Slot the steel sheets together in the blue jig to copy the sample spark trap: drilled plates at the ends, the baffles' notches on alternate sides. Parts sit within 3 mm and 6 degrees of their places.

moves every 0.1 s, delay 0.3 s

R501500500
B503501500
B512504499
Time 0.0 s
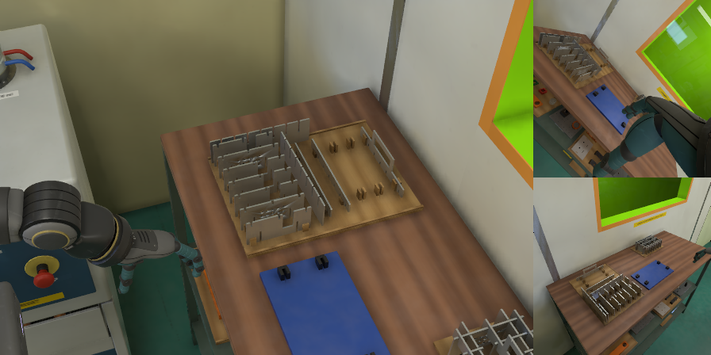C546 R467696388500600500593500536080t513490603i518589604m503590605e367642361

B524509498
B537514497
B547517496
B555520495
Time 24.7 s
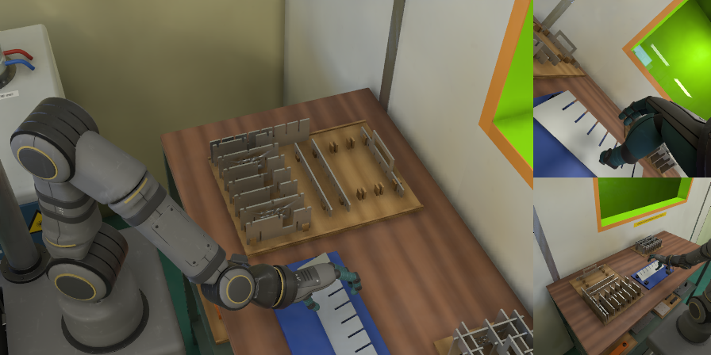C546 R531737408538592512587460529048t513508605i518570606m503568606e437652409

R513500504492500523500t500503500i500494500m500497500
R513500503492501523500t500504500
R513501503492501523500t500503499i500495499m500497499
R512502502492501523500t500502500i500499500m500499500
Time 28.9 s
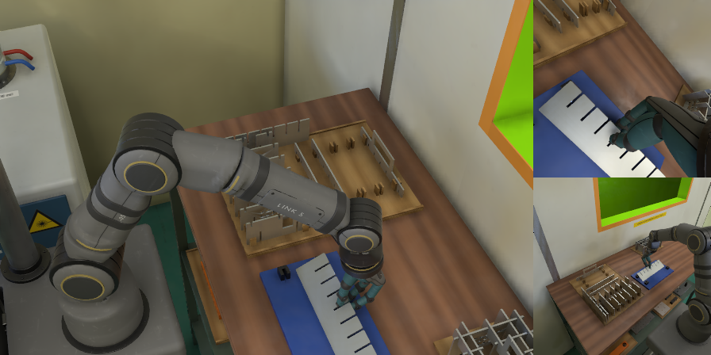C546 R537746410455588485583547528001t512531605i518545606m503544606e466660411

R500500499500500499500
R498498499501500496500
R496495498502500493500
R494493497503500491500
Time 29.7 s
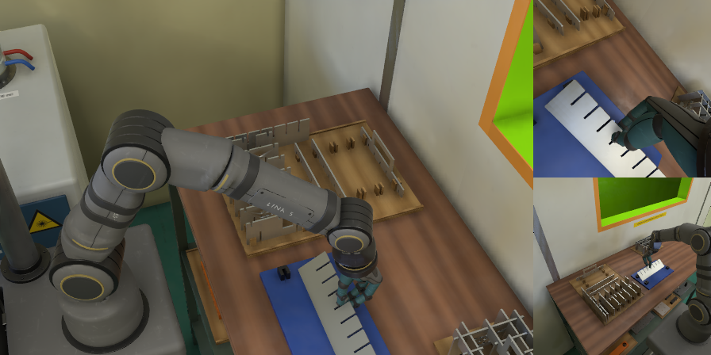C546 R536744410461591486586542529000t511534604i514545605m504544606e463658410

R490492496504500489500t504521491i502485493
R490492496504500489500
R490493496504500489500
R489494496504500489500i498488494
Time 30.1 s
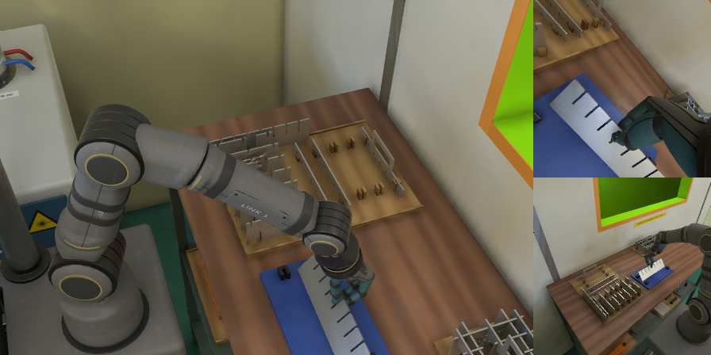C546 R533741409473596490591529531000t512534604i515544605m504544606e453654409

R489495496504500489500
R488495496504500489500
R488496495503500489500
R488497495503500489500t502522490i501487494
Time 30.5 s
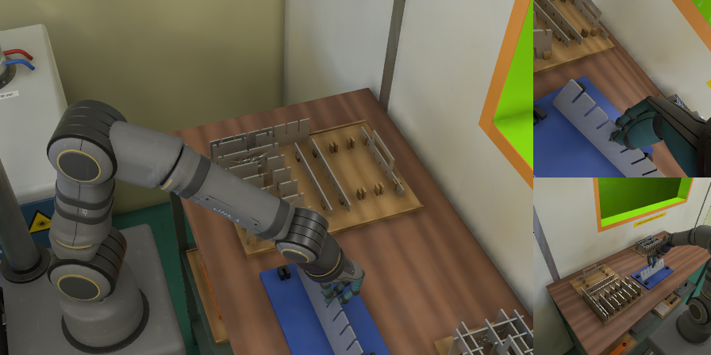C546 R530740408483598494593518532000t513534604i518544605m504544605e447653409

R489498495503500490500
R492498496
R496498498502500496500
R499497499
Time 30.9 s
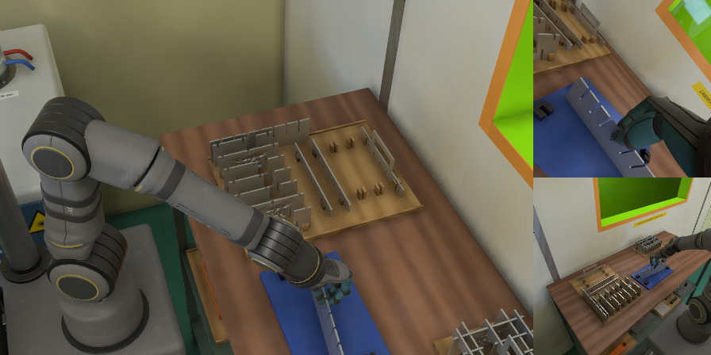C546 R527739407495600498594506533000t513533604i515544604m504543605e440652410

R500497499
R500494499
R500492499
R500489500
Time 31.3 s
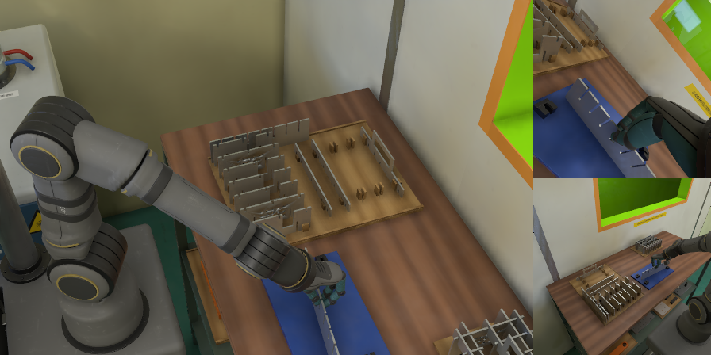C546 R526738407500600500594500533000t513533604i515544604m504543605e436652410

R500487500t501522490i502486493m500493496
R500487500
R501487500
R501489500i501487494m501494497
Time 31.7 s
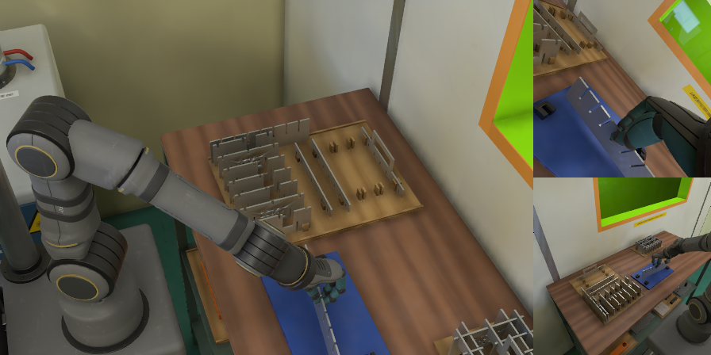C546 R526736407500600500594500533000t513533604i515544604m503543605e435652410

R501492500
hold
Rt501522490i502485493
hold
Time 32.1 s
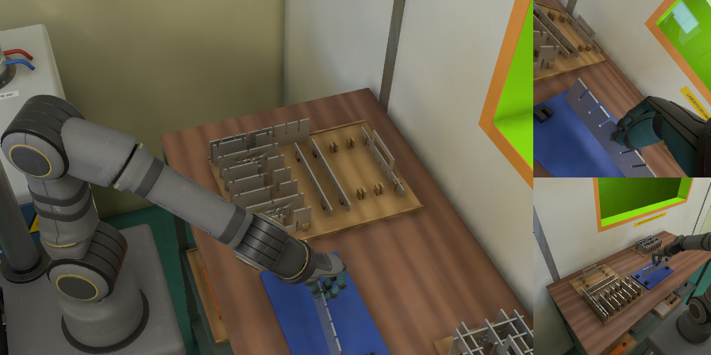C546 R526733406500600500594500533000t513533604i515544604m503543605e433652410

hold
R503499501500499500500t500522489i499489495
R506499502500498499500i498492496m501492495
R510499504500496499500
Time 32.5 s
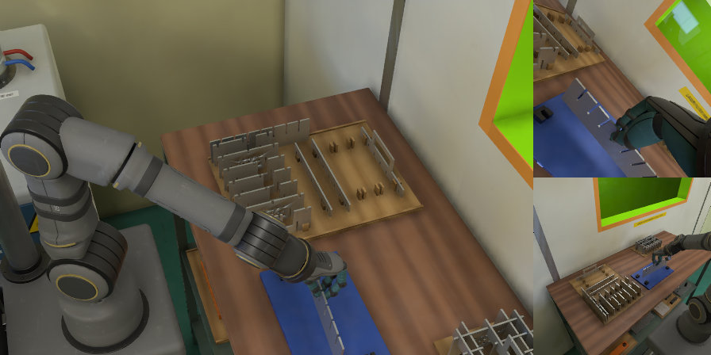C546 R526732406500600500594500533000t513533605i518543604m503543605e433652410

R513500505500494499500
R517500506501493499500t501521490i499489495
R519500506501492499500
R520500506501491498500
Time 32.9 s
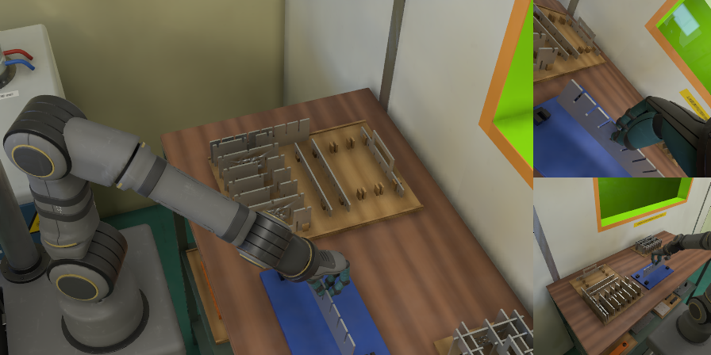C546 R527732407500600500594500535000t512534604i518544605m504544605e434652410

R518500506501492498500
R515500505501493499500
R512500504501495499500
R508499503
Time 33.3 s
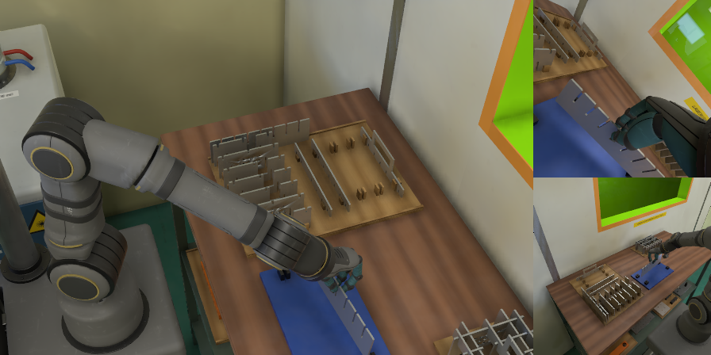C546 R534732409502600501590498544000t513534604i519544605m504544605e442652409

hold
hold
hold
hold
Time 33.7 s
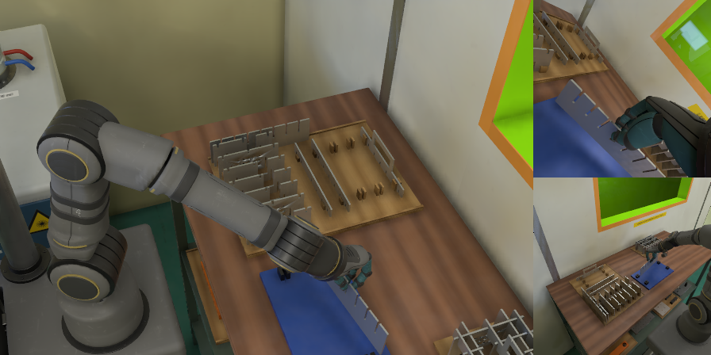C546 R536733410502600502588497548000t513534604i519544605m504544605e445652409

hold
R500499499500502499500
R500499499500503499500
R500500499500505498500
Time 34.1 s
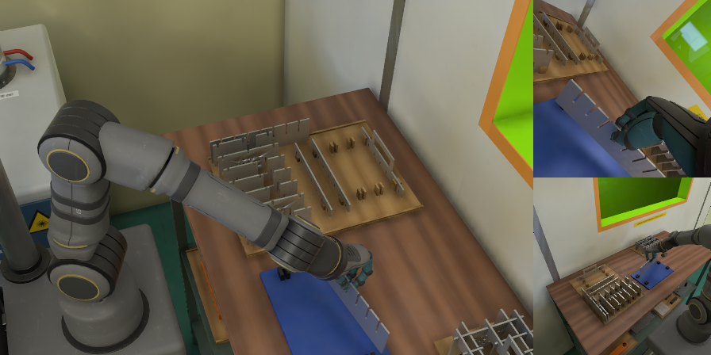C546 R537732411503600502588497548000t513534604i519544605m504544605e445652409

R500500499500506498500
R499500500500507498500
R500500499500507497500
R499500499500507497500
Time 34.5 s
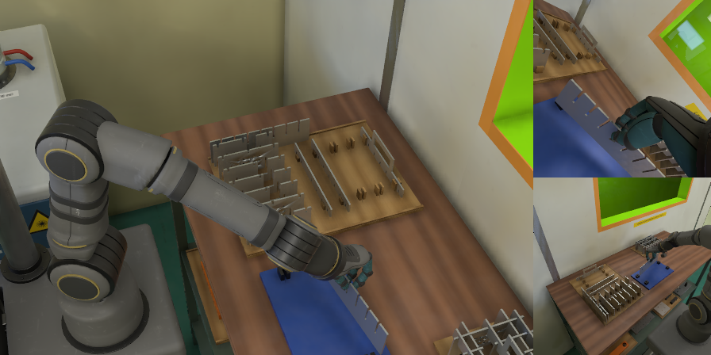C546 R537733410504600502589496545000t513534604i519544605m504544605e444652409

R500500499500507497500t502521490m500490495
R500500500500507497500
R500500500500506498500
Rm502493496
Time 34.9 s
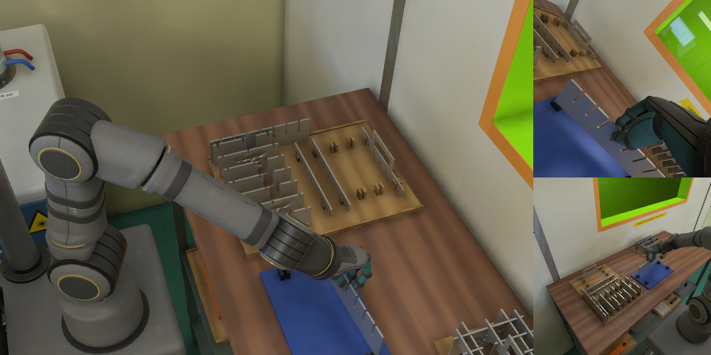C546 R536733410507600501592493537000t513534604i519544605m503544605e442652409

hold
hold
R500499500500501500500m501492496
hold
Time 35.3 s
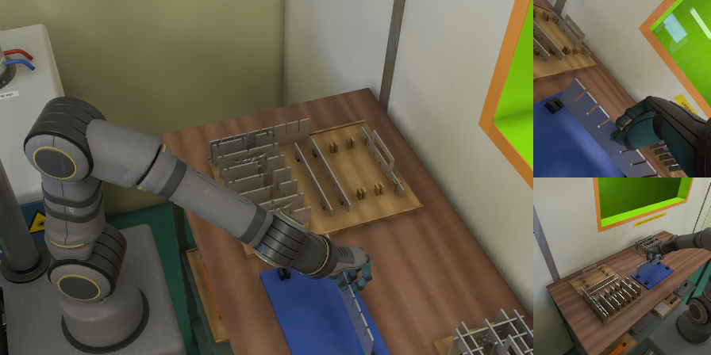C546 R536733410509600501594491533000t513534604i519544605m503543605e440652410

Rm500491495
hold
hold
R501500500500499499500
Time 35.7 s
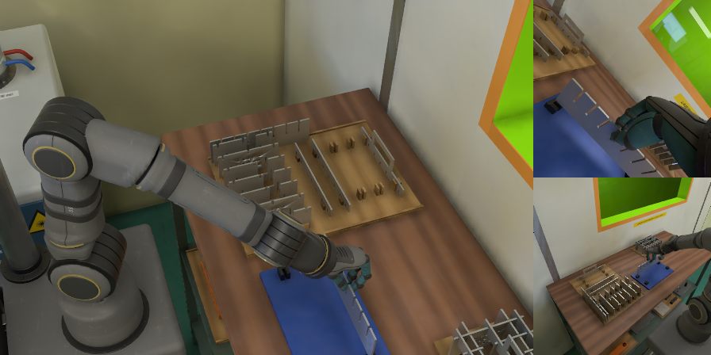C546 R536733410509600501594491532000t513534604i519544605m504544605e440652410

hold
R501501499500498498500
hold
R500501499
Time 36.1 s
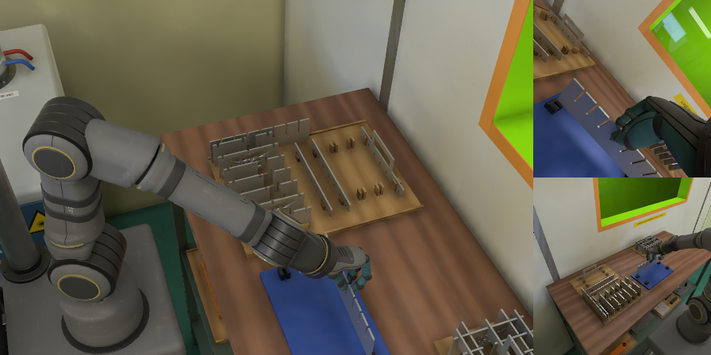C546 R536733410510599501594490532000t513534604i519544605m503544605e440652410

R500502499
R500503500
R500504500
R500505500
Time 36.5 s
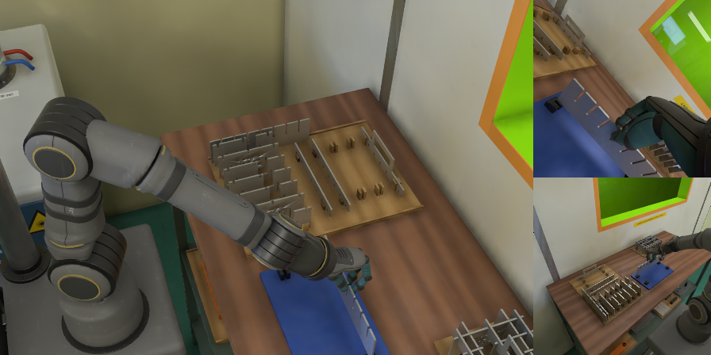C546 R536734410511599501594489533000t513534604i519544605m503544605e440652410

R500506500
R500506500
hold
hold
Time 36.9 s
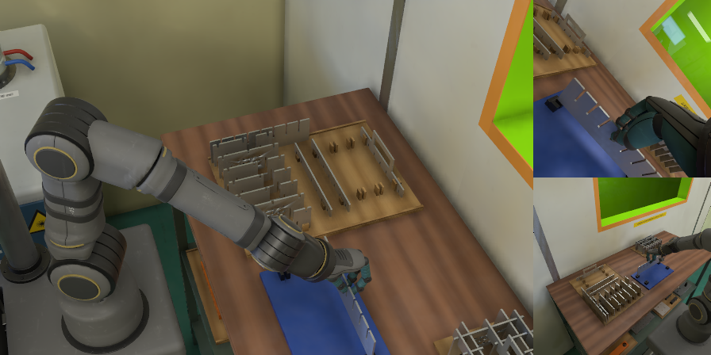C546 R536735410512599501594489533000t513534604i519544605m503544605e441652409

hold
R501505500
hold
R501504500
R500501500500500500500
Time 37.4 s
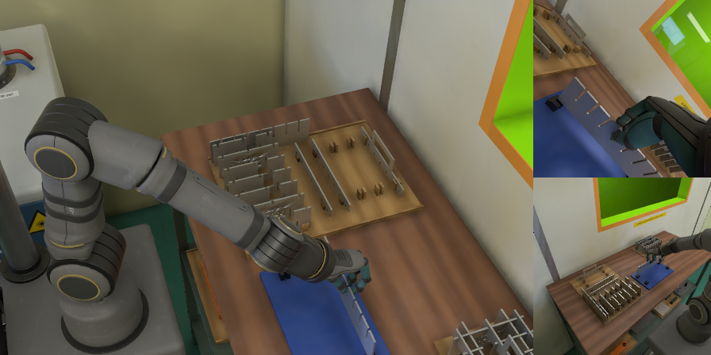C546 R536735410512599501594488533000t513534604i519544605m503544605e441652409

R500498500
R500497500500499500500
R500497500t502521491i497488494
R501496500500498501500
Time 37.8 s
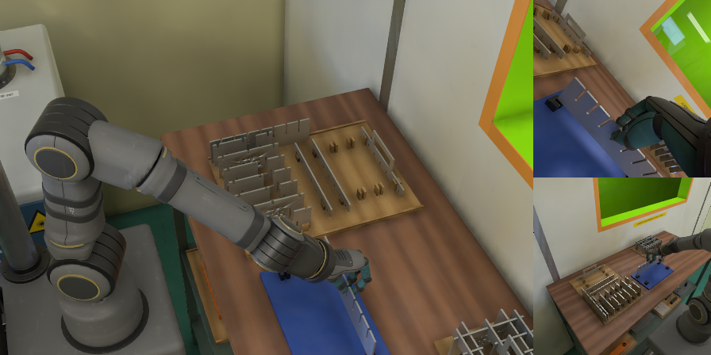C546 R536735410512599501594488533000t513534604i519544605m503544605e441652409

R501496500500498501500
Ri502485493m501492496
R501498500500499500500
Rt500520491i502483492m501495498
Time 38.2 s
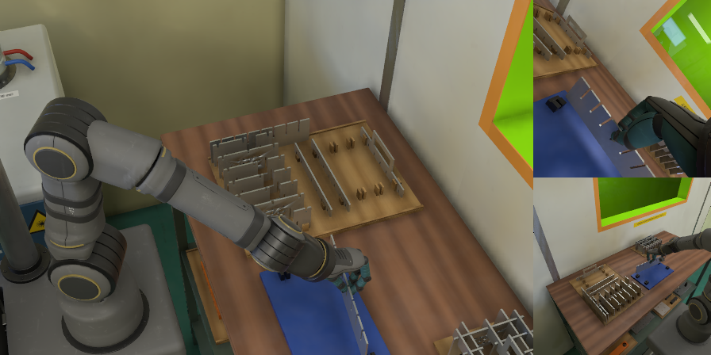C546 R536734410511599501593489535000t513534604i514545605m503542604e441652409

Rt499520491i500484493
hold
Rt498521490i498487494m501494496
hold
